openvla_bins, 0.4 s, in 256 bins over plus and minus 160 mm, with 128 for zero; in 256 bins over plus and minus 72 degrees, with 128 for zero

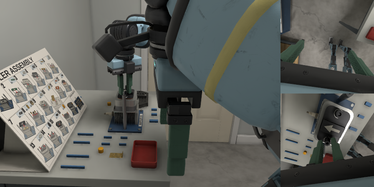R -54 -11 858, -1 92 39, 86 -19 48, 20. L 43 62 339, 0 92 39, 1 -39 92, 110. Base. Camera 471, 0 -92 -39

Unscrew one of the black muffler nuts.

128 128 128 128 163 143 0 128 128 128 128 128 128 255 128 128 128
